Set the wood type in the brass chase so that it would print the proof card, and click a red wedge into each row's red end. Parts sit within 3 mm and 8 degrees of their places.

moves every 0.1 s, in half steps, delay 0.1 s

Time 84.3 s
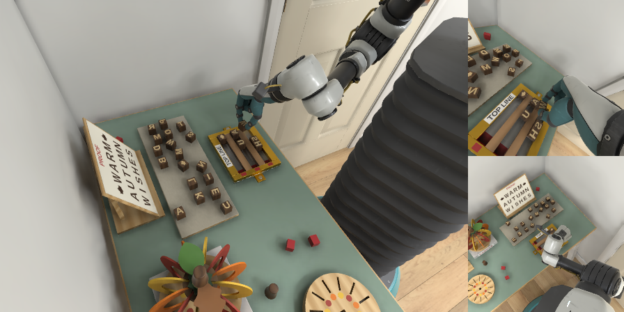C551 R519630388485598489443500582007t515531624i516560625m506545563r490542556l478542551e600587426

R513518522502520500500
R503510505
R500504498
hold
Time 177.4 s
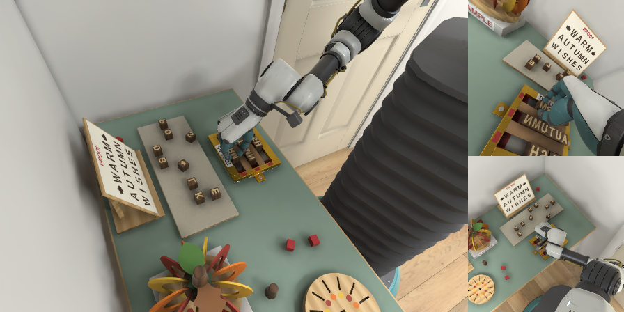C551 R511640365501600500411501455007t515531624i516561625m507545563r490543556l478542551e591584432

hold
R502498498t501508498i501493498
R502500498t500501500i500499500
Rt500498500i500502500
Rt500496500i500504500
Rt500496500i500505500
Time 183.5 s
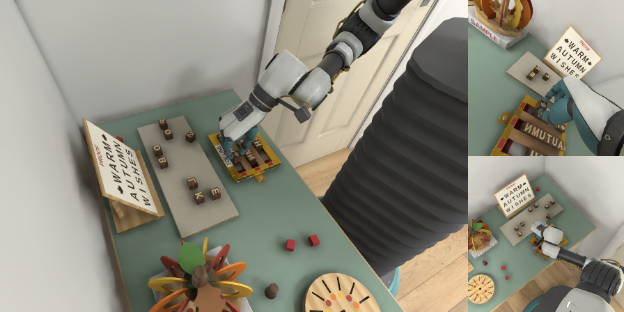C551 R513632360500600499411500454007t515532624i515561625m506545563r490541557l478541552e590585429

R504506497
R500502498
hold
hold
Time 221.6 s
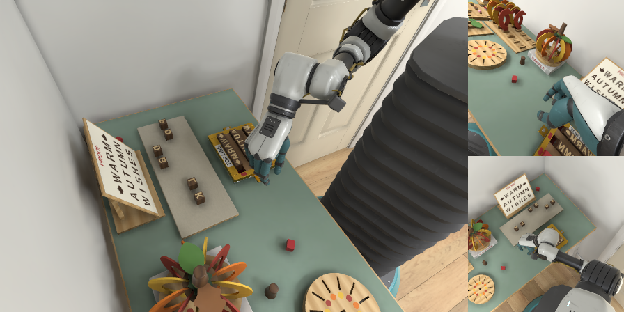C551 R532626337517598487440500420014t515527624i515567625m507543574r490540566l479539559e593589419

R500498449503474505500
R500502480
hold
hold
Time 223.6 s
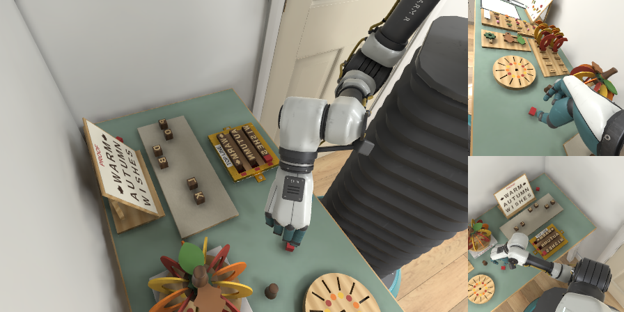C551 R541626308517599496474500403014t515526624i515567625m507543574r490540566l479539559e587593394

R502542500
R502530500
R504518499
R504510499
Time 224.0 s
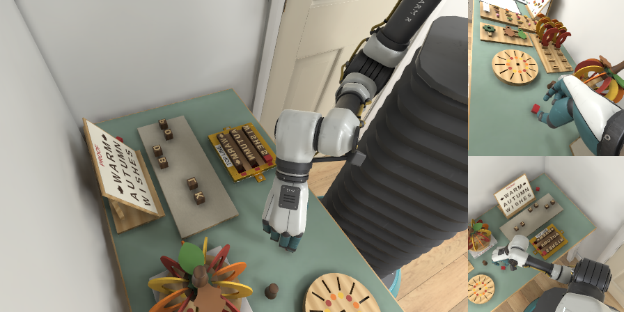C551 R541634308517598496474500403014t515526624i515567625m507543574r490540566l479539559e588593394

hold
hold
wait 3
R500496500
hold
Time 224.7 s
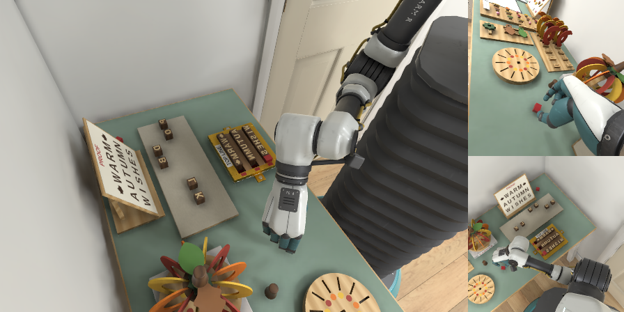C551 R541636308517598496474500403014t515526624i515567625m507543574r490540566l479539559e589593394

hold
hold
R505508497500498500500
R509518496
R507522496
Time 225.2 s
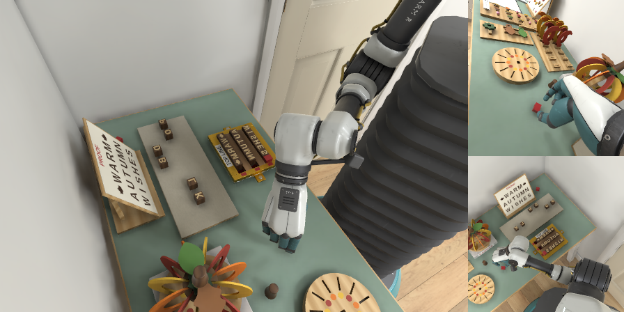C551 R541636308517598496475500403014t515526624i515567625m507543574r490540566l479539559e589593394

R504522499
R502516500
R502510500
R502504498
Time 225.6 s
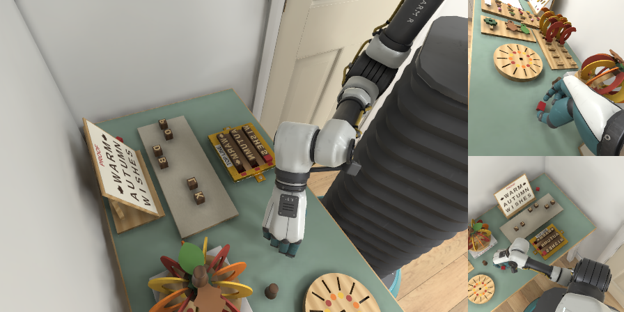C551 R542641308517598496475500403014t515526624i515567625m507543574r490540566l479539559e590593394

hold
hold
hold
Rt500506500i500497500
R502500500
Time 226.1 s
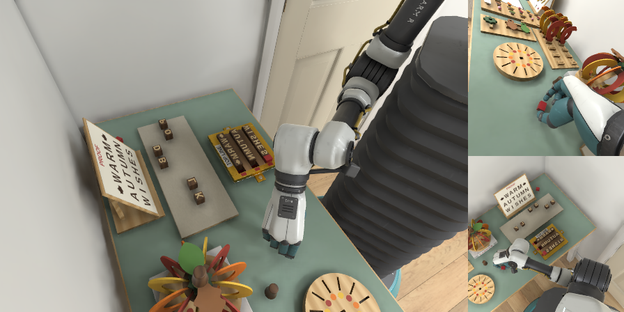C551 R542642308517598496475500403014t515526624i515567625m507543574r490540566l479539559e590593393

Rt500506500i500497500
Rt500505500i500497500
Rt500499500i500496500
Rt500503499i500497499
Rt500508497i501493498m500500497r500500498l500500498
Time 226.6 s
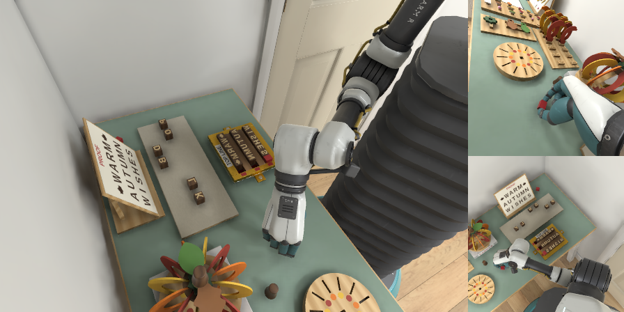C551 R542642308517598496475500403008t515531625i515564625m507543574r490540566l479539559e590593394

R500492500t501513496i502491497r500500497
R500478500m500500497l501500497
R502466500i501490497m500500497r500500497
R502458498m500500497r500500497l501501498
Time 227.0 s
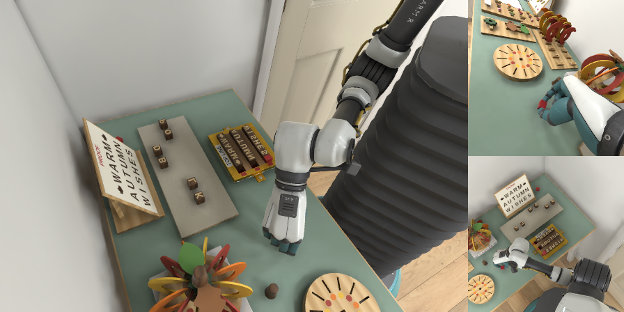C551 R542639308517598496475500403005t515533624i516563625m507544571r490540563l479539557e590593394

R495456513500506500500m500500497l500500498
R479456539500520500500m500500497r500500497l500500498
R464458571502536500500
R449456598500548500500m500500497r500501497l500501498
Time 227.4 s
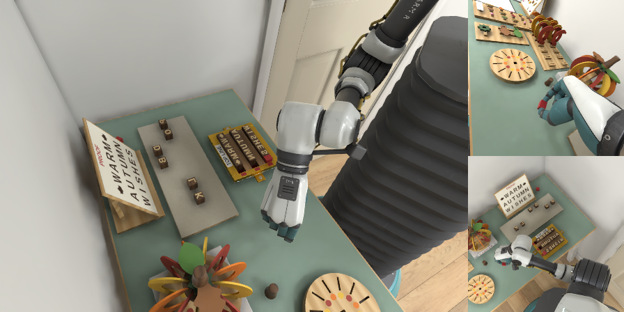C551 R539631313516598494466500406005t515533624i515563625m507544567r490540560l479540554e588592399

R442464614500556500500
R441480618500558500500m500500497l500501498
R442496614500558500500m500501498r499501499
R446506605500554500500
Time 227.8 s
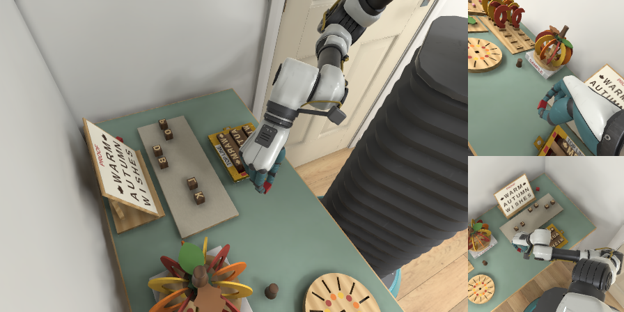C551 R526625337513598488432500427005t515533624i515563625m507544564r490541557l479541552e577580428

R453518591500548500500
R464536571500538500500m500501499r500501499l500501499
R475544546500526500500
R488532521
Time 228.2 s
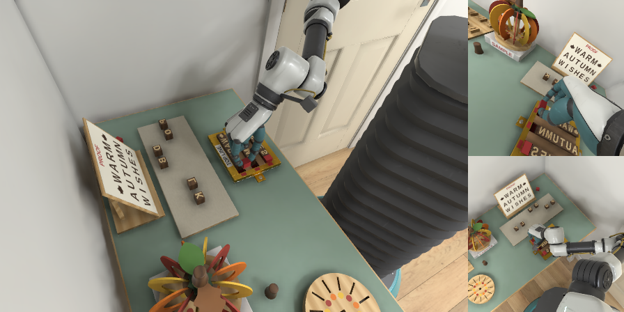C551 R517631355509598484413500451006t515533624i515563625m507545563r490542557l478542551e568563444

R497512505
hold
hold
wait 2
R501498496
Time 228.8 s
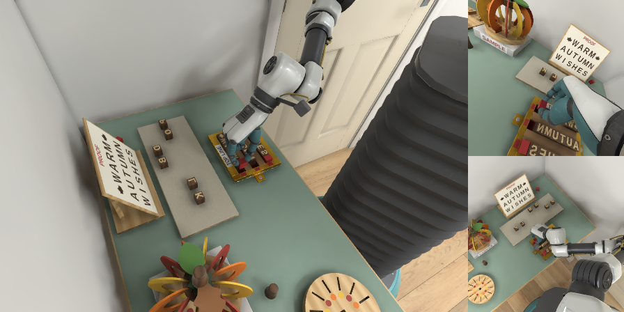C551 R516634357508598484411500453006t515533624i515563625m507545562r490542556l478542551e571565444

hold
hold
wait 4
R502500498500502502500
R502504500499502504500
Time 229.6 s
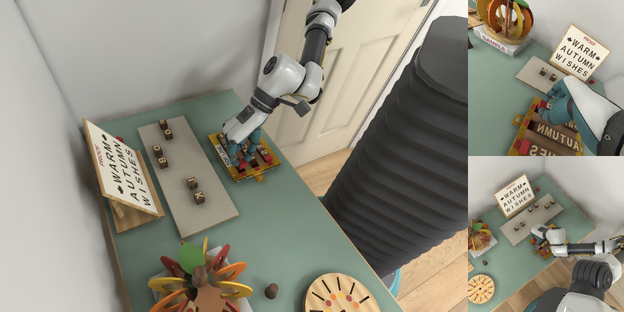C551 R516634357508598484411500454006t515533624i515563625m507545562r490542556l478542551e571565444

R502508502496502503500
R502510502
R502510500
R499508496
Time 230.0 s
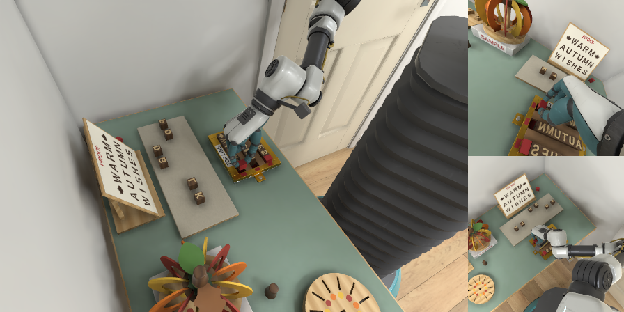C551 R516636357507598483411498455006t515533624i515563625m507545562r490542556l478542551e573566444

R499508496
R500510498
R502510498
R502510498
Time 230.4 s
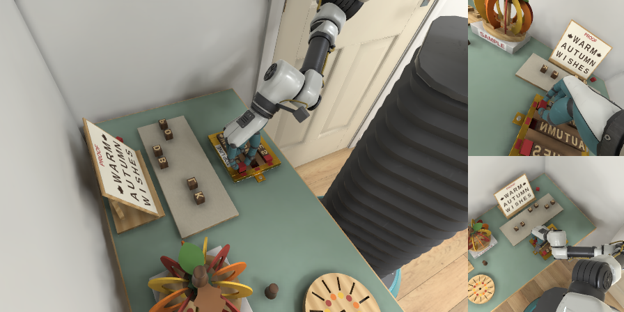C551 R516638357507598483411498455006t515533624i515563625m507545562r490542556l478542551e575568443

R502506498
hold
hold
R499500496t501508498i501492498r500501500
Rt500503499i500497499
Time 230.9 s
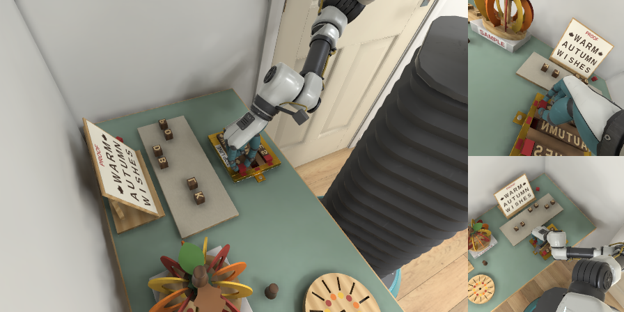C551 R516640357507598483411498455006t515533624i515563625m507545562r490542556l478542551e577570442

Rt500499500i500501500r500499500
R502498498t500497500i500503500r500499500
Ri500503500
Rt500498500
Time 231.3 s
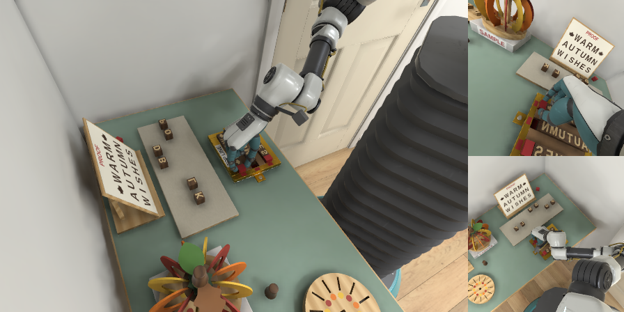C551 R516640357507598483411498455009t515531624i515565625m507545562r490542556l478542551e577570441

Ri500499500
R500490498
R500476498
R488464500500504500500t500497500i500501500m500499505r500498502l500499501
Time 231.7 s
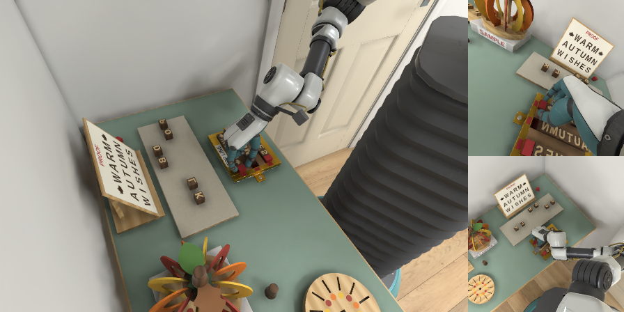C551 R516640357507598483411498455011t515530624i515566625m507545562r490542556l478542551e577570442

R463460508501512496500m500499506r500499506l501498505
R432458516499520494500t500497500r500499506l500498504
R407456523497528496500i500501500m500498505l501498504
R393464526495532497500m499499504r500500502l500499504
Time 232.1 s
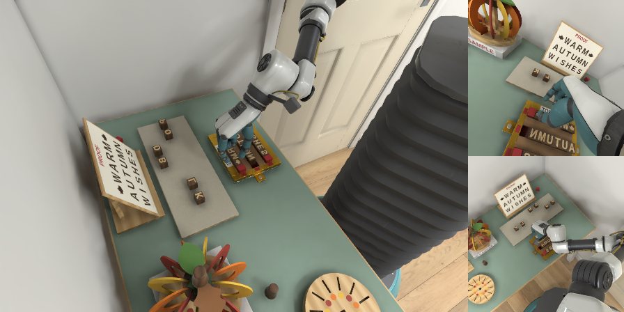C551 R509632359507598482408500462014t515527624i515567625m507544568r490540561l478540555e564559445

R389478527494534499500m499499504r500500502l501500504
R391492526494534499500r500500502
R392496528494534499500m500500502r500500502
R392496528494534501500m500501502r500500502l500500501
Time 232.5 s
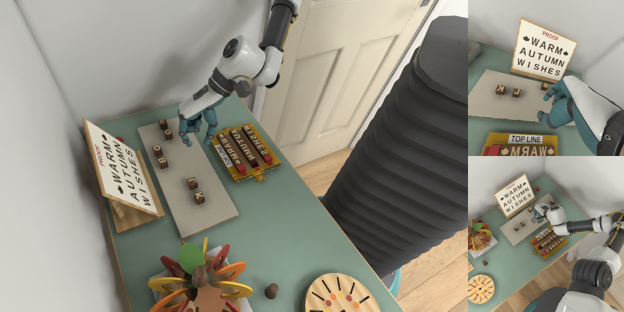C551 R485628365504597476401501485014t515526624i515568625m506543572r490540564l479539559e549548442

R392498528494534501500
R392500528494534501500
R390498529495534503500
R393502528496534503500
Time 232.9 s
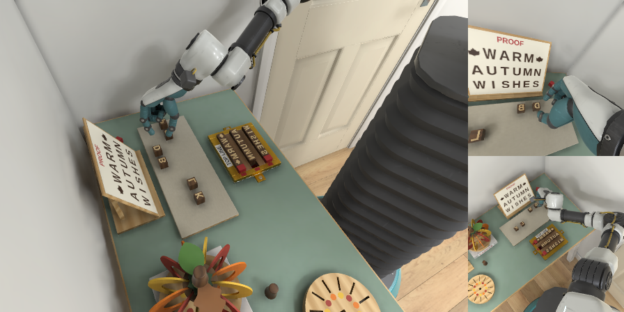C551 R462627371498596471400501509014t515526624i515568625m506543574r490540566l479539560e547556433

R397508527496534503500
R412520520496528503500
R435536513496520503500
R462542506498514502500
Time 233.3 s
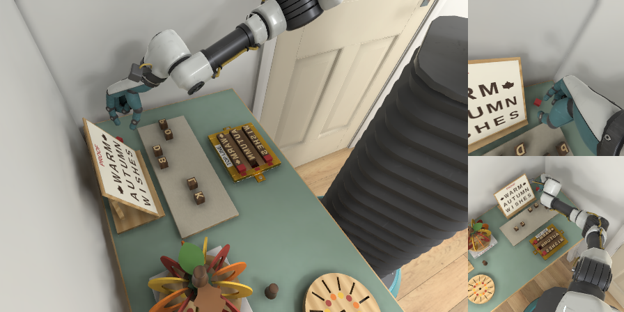C551 R439629377490594469405500532015t515526624i515568625m506543574r490540566l479539560e542565414

R488530500
R502512498
hold
hold
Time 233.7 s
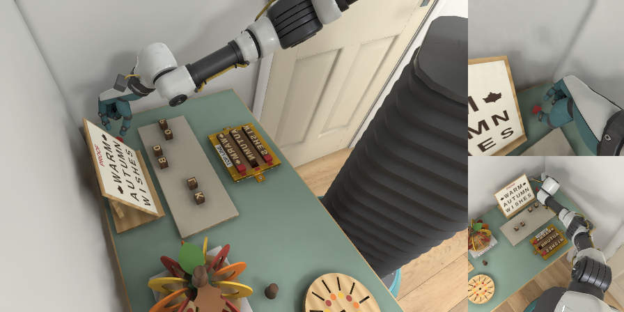C551 R434636378487594468407500538015t515526624i515568625m506543574r490540566l479539560e540567401

R504496497500500500500
R504496497
R504498497
R505500493
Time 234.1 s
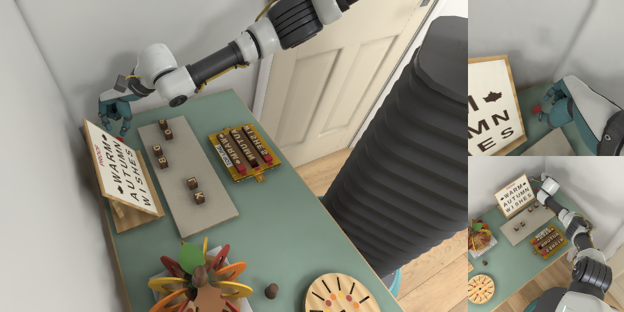C551 R434636378487594468407500537015t515526624i515568625m506543574r490540566l479539560e539567401

R504502489500498500500
R504508489
R502512491
R503516495
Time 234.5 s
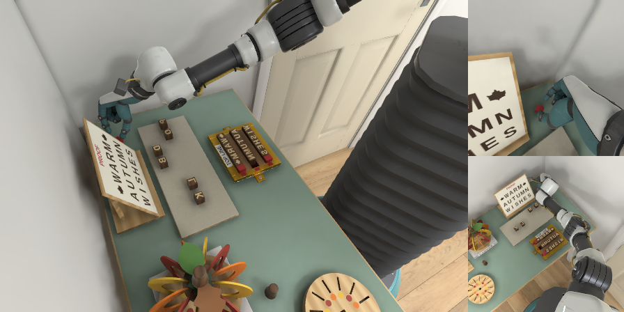C551 R434638376488594468407500537015t515526624i515568625m506543574r490540566l479539560e539567398

R504514497
R505512497
R506504499
hold
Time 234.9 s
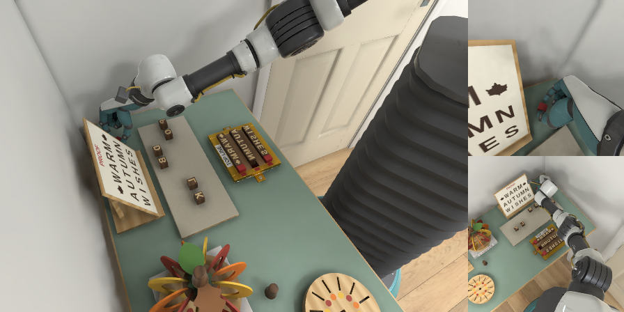C551 R433642376488594468407500537015t515526624i515568625m506543574r490540566l479539560e538567391

hold
hold
R506496501t500502500i500498500
Rt500504500i500496500
hold
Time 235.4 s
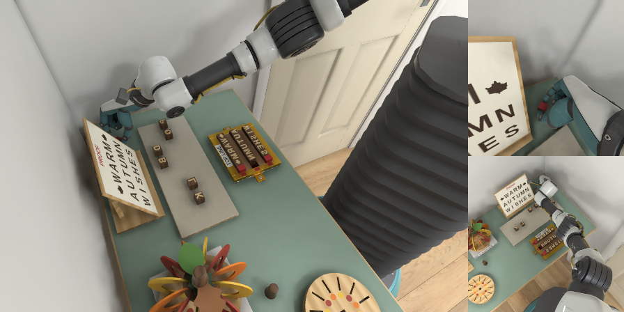C551 R434642376488594468407500537013t515527624i515567625m506543574r490540566l479539560e538567391

R504496499t500503500i500496500
Rt500503500i500496500
Rt500503500i500496500
Rt500503500i500496500
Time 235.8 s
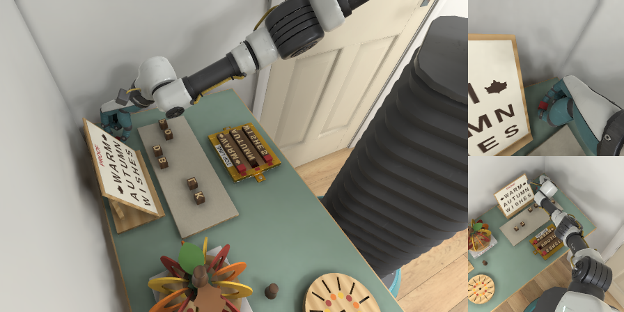C551 R433642376488594468407500537007t515531624i516562625m506543574r490540566l479539560e537566390

Rt500503500i500496500
R506492501t500501499i500498499
R506482501t501506498i501494498m500500498r500500499l500500498
R504470501t501511497i502490497m500500497r500500497
R504458501t501511497i502490497l501500497
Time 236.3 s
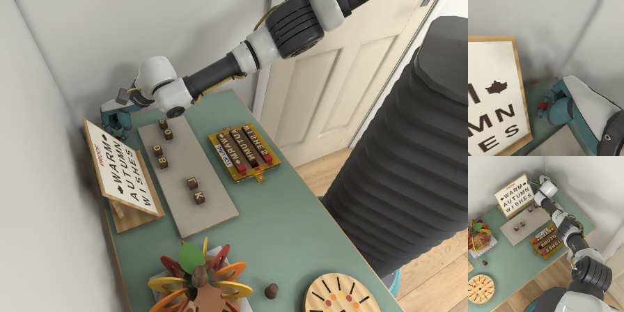C551 R434642376488594468407500537005t515532624i516560625m506544574r490540566l479539559e538567392

R508452498500502500500t501511497i502490497m500500497r500500497
R529456494500512500500t501511497i501489496m500500497r500500497l501501497
R552462487500524500500m500500497r500500497
R576466482500536500500m500500497r500500497l500500498
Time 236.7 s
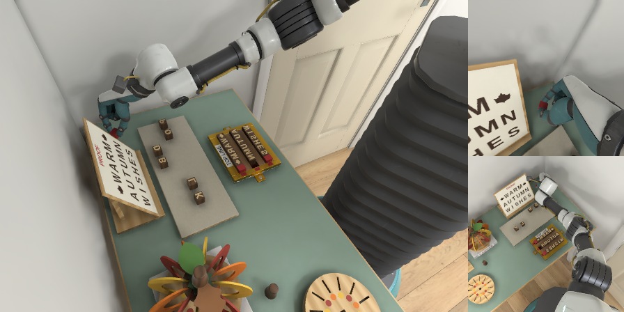C551 R435633375487594469408500540003t515534624i516560625m506544570r490540562l479540556e541568403

R593462477500548500500m500500497r500500497l500500498
R610464471500558500500
R622480469500564500500m500500497r500501498l500501498
R624502468500566498500
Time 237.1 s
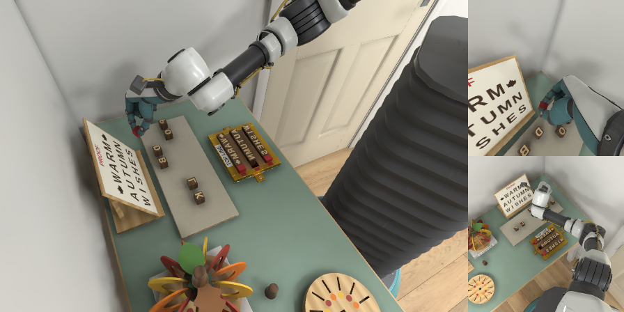C551 R453626371477594475426500567003t515533624i516559625m506544566r490540559l479540553e549572414

R603526473500554498500
R571538479500538498500m500501498r499501499l500501499
R536532488500520498500
R513516495
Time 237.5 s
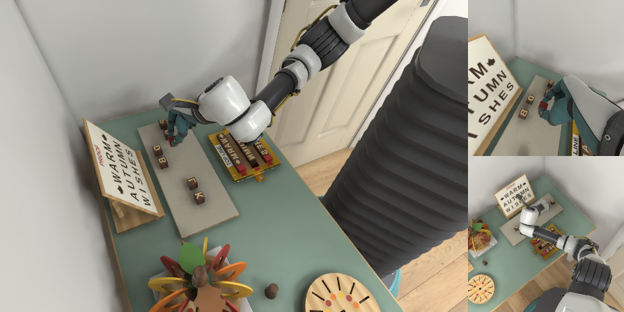C551 R474630367469594485457500590004t515533624i516559625m506544564r490541557l479541552e561583404

Rr500501499l500500499
R502500500
hold
hold
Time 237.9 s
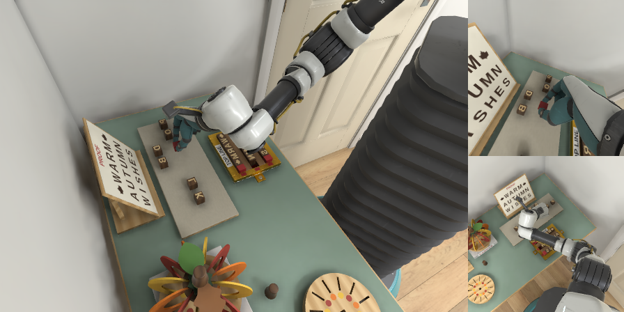C551 R476633366469594486460501592004t515533624i516559625m506545563r490542556l478542551e562584402

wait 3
R502496500
hold
hold
R502496500
hold
hold
R502512500
R500526500502502502500
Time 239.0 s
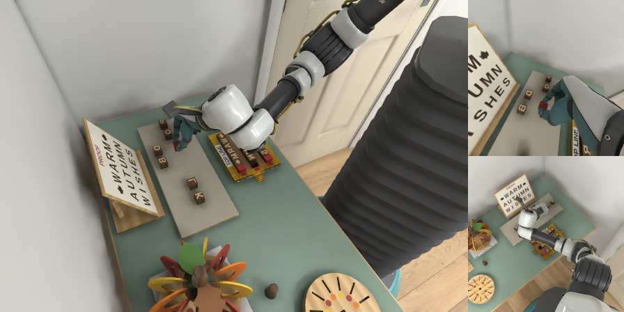C551 R476633366469594486460501592004t515533624i516559625m506545563r490542556l478542551e562584403

R502530500
R502524498
R502514498
R500506500
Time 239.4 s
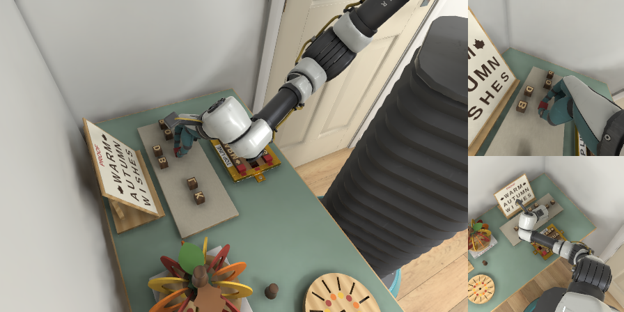C551 R476639366469594487461500592004t515533624i516559625m506545563r490542556l478542551e564585400

hold
R502498500
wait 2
R502498500t501506498i501495498
R502500500t501500500i500499500
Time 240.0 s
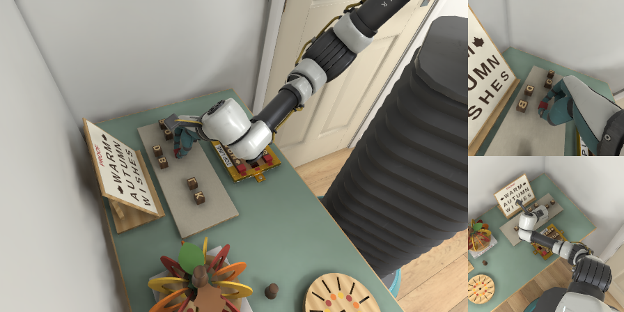C551 R476640366469594487461500592004t515533624i516559625m506545563r490542556l478542551e564585399

Rt500498500i500502500
Rt500496500i500504500
Rt500494500i500506500m500500502r500499502l500499501
Ri499506500m500501504r500497503l501497503
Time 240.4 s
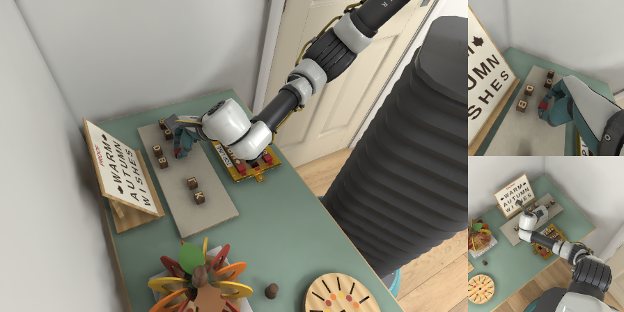C551 R476640366469594487461500592009t515530624i516563625m506545563r490542556l478542551e564585399

Rt500497500m500499504r500499506l501498505
R502488498m500498507r500499504
R502474498m500499506r500500503
R502464500500490498500m500501504r500500502l500500502
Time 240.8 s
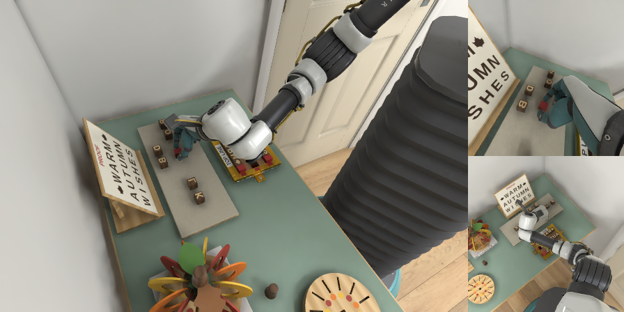C551 R476639366469594487461500592014t515527624i515568625m506543569r490540562l479539556e564585399

R500458502503476495500m500500502r500500502
R498466500504458491500m500500502r500500502l500500502
R498482500508440488500r500500502
R498494500510430490500m500500502r500500502l501500502
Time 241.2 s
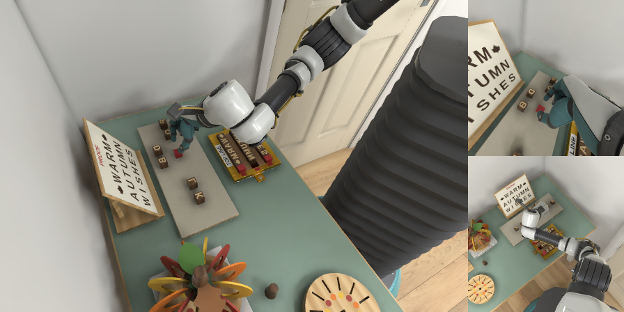C551 R475632366476596483441500581015t515526624i515568625m507544573r490540564l478539558e562583407

R498496498512428489500r500500502
R499494496513428491500
R499496496513428493500
R499496496515426495500
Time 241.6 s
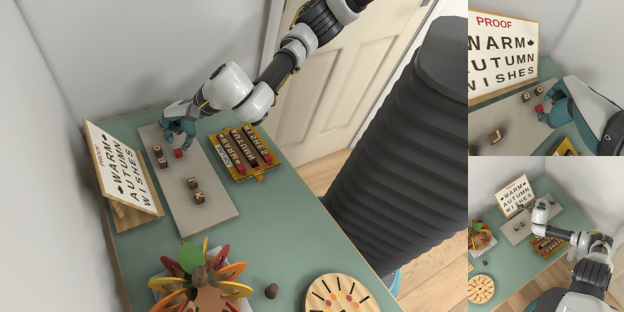C551 R476632366492598484409500541015t515526624i515568625m507543574r490540566l479539559e559576420

R499496496516426497500
R501496496516428499500
R502496498515430501500
R502496498513438503500
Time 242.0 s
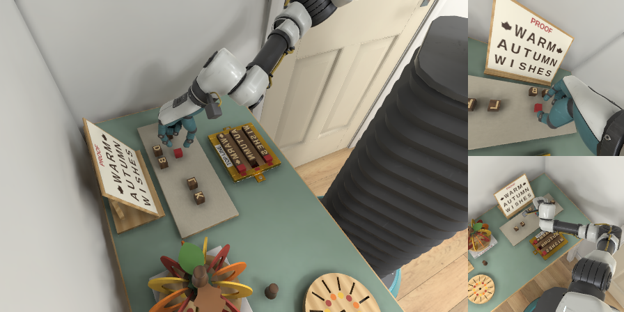C551 R476632366501600494401500489015t515526624i515568625m507543574r490540566l479539559e554567429

R502496498509454504500
R502498498507472503500
R502500498
R502500498
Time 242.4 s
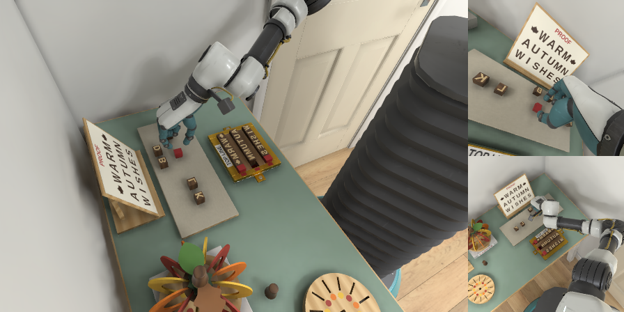C551 R476632366500600500408500460015t515526624i515568625m507543574r490540566l479539559e551561433

R502500498
hold
hold
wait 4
R496508501
